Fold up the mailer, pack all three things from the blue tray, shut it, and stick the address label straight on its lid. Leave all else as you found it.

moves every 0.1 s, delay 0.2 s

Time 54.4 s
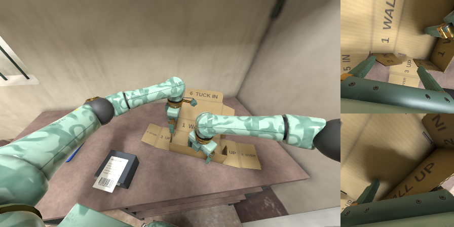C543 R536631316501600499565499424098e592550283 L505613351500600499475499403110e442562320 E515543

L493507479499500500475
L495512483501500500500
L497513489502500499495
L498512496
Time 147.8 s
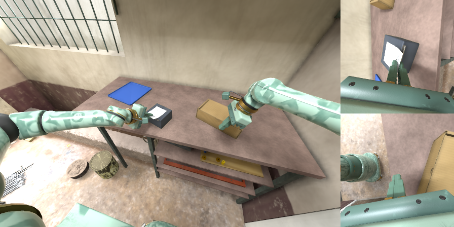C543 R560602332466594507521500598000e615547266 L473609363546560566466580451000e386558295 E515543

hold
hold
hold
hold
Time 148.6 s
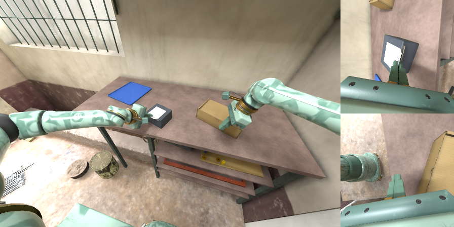C543 R560601332466594507521500598000e615547267 L473609363546560565465580451000e386558295 E515543

L500476500
L499471500
L499468499
L499471499
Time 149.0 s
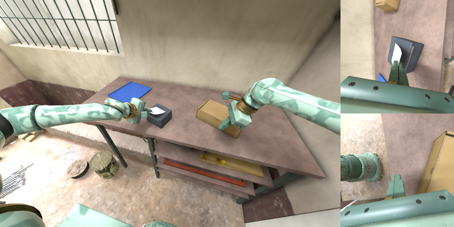C543 R560601332466594507521500598000e615547267 L473600363546560565465580451000e385555295 E515543

L500477498
L500487499
hold
hold
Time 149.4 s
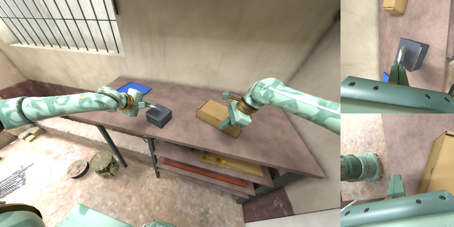C543 R560601332466594507521500598000e615547267 L473589363546560565465580451000e384550294 E515543

hold
hold
L500499499 B502501498
B505503495
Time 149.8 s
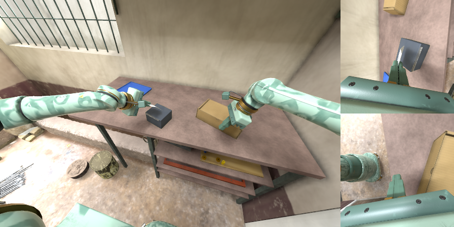C543 R560601332466594507521500598000e615547267 L473589363546560565465580451000e384550294 E515543

B508505492
B511506488
B514508485
B517510482
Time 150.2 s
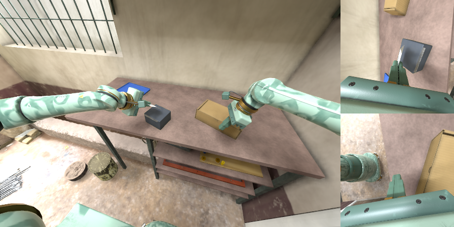C543 R560601332466594507521500598000e615547267 L473588363546560565465580451000e384550293 E515543

B520511480
B522511478
B524512476
B525513475
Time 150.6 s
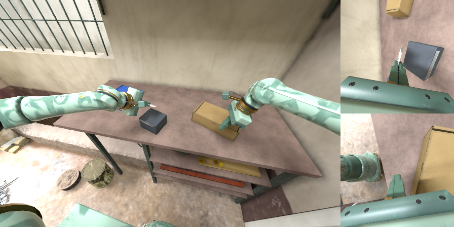C543 R560601332466594507521500598000e615547266 L473588363546560565465580451000e384550292 E516543

B525514474
B526515473
B526514473
B525513474
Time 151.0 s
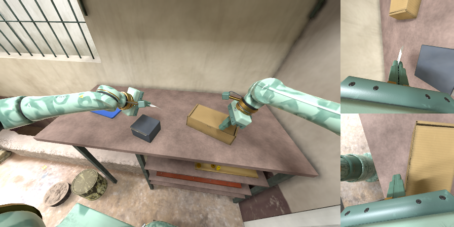C543 R560601332466594507521500598000e615547266 L473589363546560565465580451000e383550292 E515543

B524513475
L500499499 B523513476
B521511479
B518510482
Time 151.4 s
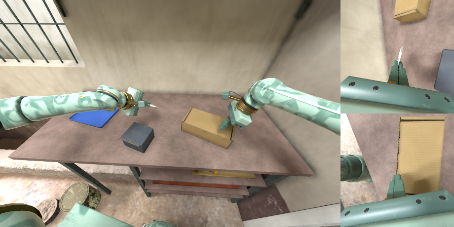C543 R560601332466594507521500598000e615547267 L473589363546560565465580451000e384550294 E515543

B515509484
B513507486
B510505489
B507504493
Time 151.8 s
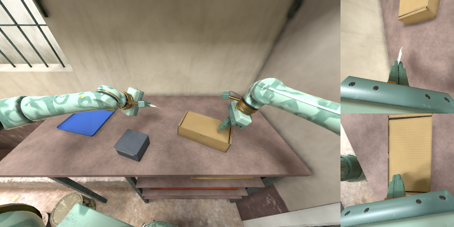C543 R560602332466594507521500598000e615547266 L473589363546560565465580451000e384550293 E515543

hold
hold
hold
hold
